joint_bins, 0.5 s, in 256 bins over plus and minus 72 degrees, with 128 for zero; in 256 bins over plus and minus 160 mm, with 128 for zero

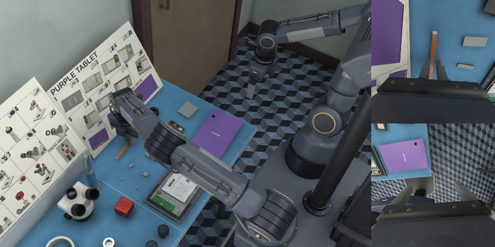R joints 1 -1 6 122 -23 62 17, 321 -239 1012, 0 0 -100, 0 -100 0, 110. L joints -2 70 16 54 -39 66 -61, 633 99 830, 0 0 -100, -100 -4 0, 17. Torso joints 513. Base. Camera -15 768 2161, 31 -51 -80, -84 -55 2

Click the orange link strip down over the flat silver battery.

128 128 128 128 128 128 128 255 129 128 128 127 128 129 125 39 128 128 128 128
